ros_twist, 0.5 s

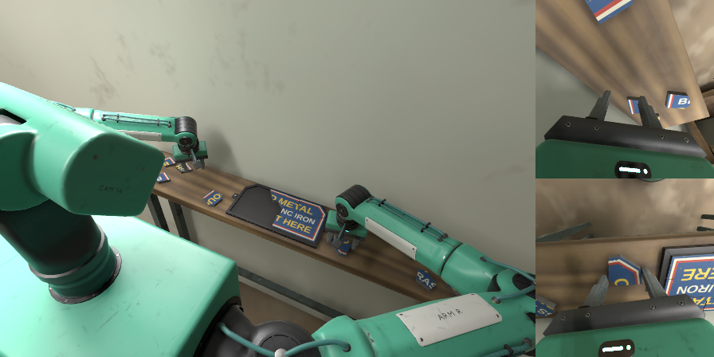R 565 -254 20, 14 1 -99, -11 99 0, 63. L 628 330 53, 23 19 -95, -65 76 0, 51. Base. Camera -25 -283 780, 67 32 -68, 43 -90 0

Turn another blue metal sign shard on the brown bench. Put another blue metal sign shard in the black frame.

right_twist: {linear: {x: -0.001, y: -0.001, z: 0.037}, angular: {x: 0.00, y: 0.02, z: 0.42}}
right_gripper: {position: 0.066}
left_twist: {linear: {x: 0.024, y: 0.109, z: -0.027}, angular: {x: 0.07, y: -0.06, z: 0.64}}
left_gripper: {position: 0.051}
cmd_vel: {linear: {x: 0.000, y: 0.000}, angular: {z: 0.000}}
